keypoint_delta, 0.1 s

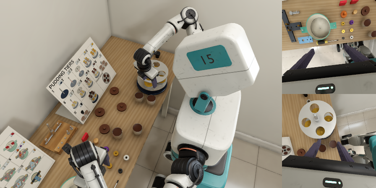R 55 955 797, 18 96 23, 71 4 -71, 68. L -156 862 239, 0 100 0, 38 0 92, 128. Base. Camera 1123, 0 80 60, 100 -1 0

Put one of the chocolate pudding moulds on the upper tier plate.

R520526495487509478477506469 L500500501 B500500500
